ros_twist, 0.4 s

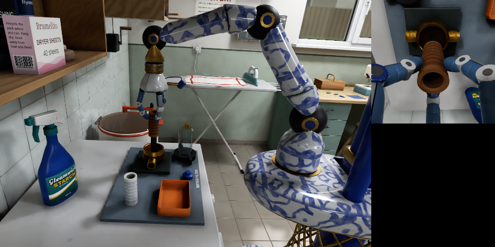R 565 43 203, 0 1 -100, 34 94 1, 29, tips 0 -23 146, 19 12 146, -18 11 146. Base. Camera 344 787 500, 13 -91 -38, -98 -17 6

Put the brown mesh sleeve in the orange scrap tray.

twist: {linear: {x: -0.032, y: 0.050, z: 0.116}, angular: {x: 0.00, y: 0.00, z: 0.00}}
gripper: {position: 0.013}
thumb: {thumb_x: 0.000, thumb_y: 0.009, thumb_z: -0.005}
index: {index_x: -0.013, index_y: -0.012, index_z: -0.008}
middle: {middle_x: 0.014, middle_y: -0.008, middle_z: -0.009}
cmd_vel: {linear: {x: 0.000, y: 0.000}, angular: {z: 0.000}}
